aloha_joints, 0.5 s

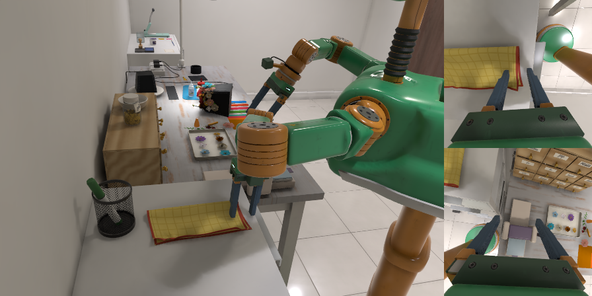R joints 101 40 -86 125 -100 75 37, 379 -37 138, 40 30 -86, 75 -65 12, 80. L joints 110 70 -121 141 -99 79 30, 263 221 20, 4 6 -100, -64 -76 -7, 39. Torso joints 799. Camera -5 765 523, 46 -74 -49, -84 -55 5
[1.916, 1.228, -2.120, 2.454, -1.735, 1.382, 0.522, 0.49, 1.768, 0.698, -1.493, 2.179, -1.737, 1.302, 0.652, 1.00, 0.799]

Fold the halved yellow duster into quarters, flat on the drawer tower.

[1.880, 1.243, -2.138, 2.415, -1.783, 1.350, 0.475, 0.20, 1.766, 0.694, -1.494, 2.165, -1.735, 1.301, 0.642, 1.00, 0.798]
